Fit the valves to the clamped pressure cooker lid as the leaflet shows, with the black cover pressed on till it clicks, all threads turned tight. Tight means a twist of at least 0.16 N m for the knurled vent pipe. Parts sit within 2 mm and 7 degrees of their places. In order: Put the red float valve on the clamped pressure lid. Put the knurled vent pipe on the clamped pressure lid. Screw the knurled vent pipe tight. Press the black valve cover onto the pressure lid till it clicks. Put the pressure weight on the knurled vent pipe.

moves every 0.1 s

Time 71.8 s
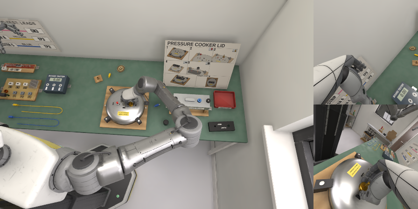C568 R464755357500600500400500497023t515530633i526569636m506568636r489546560e533678294 L324683411500600500466500406104t509510633i525388635m507387635r489387631e251672340

R500496499500487500500i500500499m501500499
R501498499500474500500t499497500i500502499m501503499
R500500499500460500500t499496500i500507500m500507500r500499503
R500500499500449500500t499497500i500506500m500508500r500498506
R499500499500444499500m500505500r500497507
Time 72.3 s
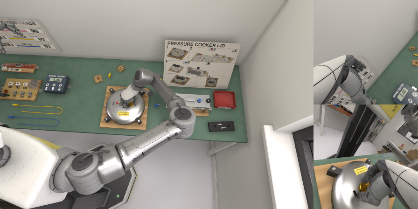C568 R464755356499600501416499446031t515526634i526574635m507574635r489545563e526679306 L324683411500600500466500406104t509510633i525388635m507387635r489387631e251672340

R499499499500443499500m500501500r500498507
R499498499500443499500m500499500r500499505
R500499499500443498500
R501499499500443498500
R500499499499442498500r500500501
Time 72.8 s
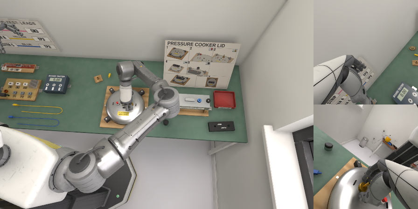C568 R464755357499600501503501400033t515526634i526575635m507575635r489543571e513674325 L324683411500600500466500406104t509510633i525388635m507387635r489387631e251672340

R500499499499442498500
R500499498500443499500
R501499498500443499500
R501499498500443499500e489475512
R501499499500443499500
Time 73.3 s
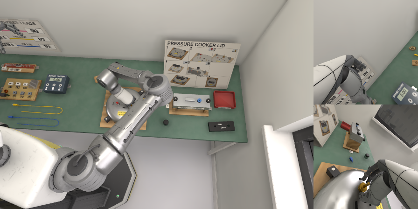C568 R464755356499600500587501451033t515526634i526575635m507575635r489543571e505664333 L324683411500600500466500406104t509510633i525388635m507387635r489387631e251672340

R500499499501443499500
R500499499501443500500
R500499498500443500500
R501499498500443500500
R501499498501444500500e513471487
